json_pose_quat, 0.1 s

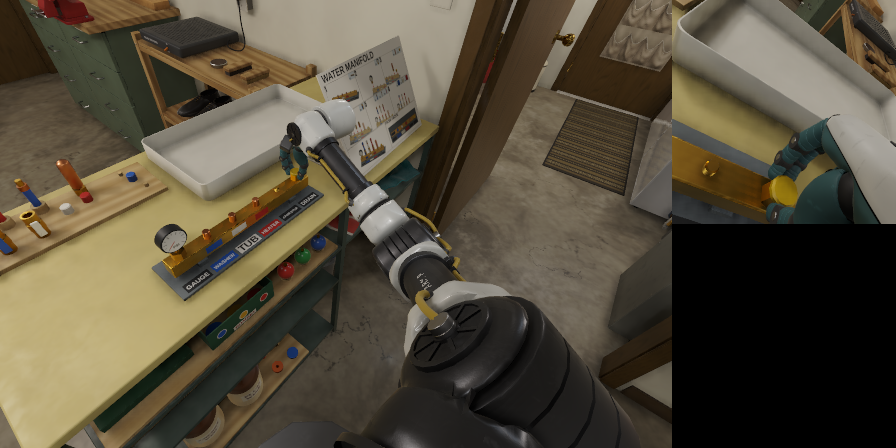R 571 -532 81, 5 1 -100, 99 -13 5, 20, tips 11 30 124, 24 62 125, 7 68 125, -10 43 55, -22 41 51. Base. Head -50 44. Camera 77 -68 605, 41 -55 -73, -76 -64 5
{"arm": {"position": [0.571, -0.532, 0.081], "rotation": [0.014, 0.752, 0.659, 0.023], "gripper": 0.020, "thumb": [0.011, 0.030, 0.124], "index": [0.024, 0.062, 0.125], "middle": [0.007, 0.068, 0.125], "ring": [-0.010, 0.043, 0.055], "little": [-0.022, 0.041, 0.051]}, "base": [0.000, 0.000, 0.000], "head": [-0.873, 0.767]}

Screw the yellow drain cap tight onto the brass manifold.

{"arm": {"position": [0.570, -0.532, 0.081], "rotation": [0.013, 0.749, 0.662, 0.023], "gripper": 0.005, "thumb": [0.022, 0.061, 0.111], "index": [0.021, 0.048, 0.120], "middle": [0.005, 0.049, 0.118], "ring": [-0.010, 0.044, 0.055], "little": [-0.021, 0.041, 0.051]}, "head": [-0.872, 0.767]}
